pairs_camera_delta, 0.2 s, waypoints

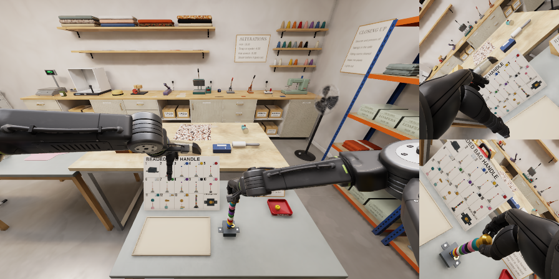R 95 234 561, 1 87 49, -29 -47 84, 18, tips 13 23 104, 20 53 105, 5 54 105, -8 35 48, -18 35 43. L -123 90 465, 0 86 51, 2 51 -86, 81, tips 13 10 103, 18 -89 104, 3 -90 105, -11 -90 102, -24 -88 86. Base. Camera 737, 0 -86 -51

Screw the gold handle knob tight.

R: position x=+0 y=-2 z=+2 rotation rx=+1.2 ry=+31.0 rz=+18.3 grip=-15 thumb thumb_x=+2 thumb_y=+15 thumb_z=-4 index index_x=-1 index_y=-6 index_z=-2 middle middle_x=+0 middle_y=-6 middle_z=-2 ring ring_x=+0 ring_y=+0 ring_z=+0 little little_x=+0 little_y=+0 little_z=+0 | L: position x=-1 y=+0 z=+1 rotation rx=+0.0 ry=+0.0 rz=-0.1 | base forward=+0 left=+0 turn_left=+0.0
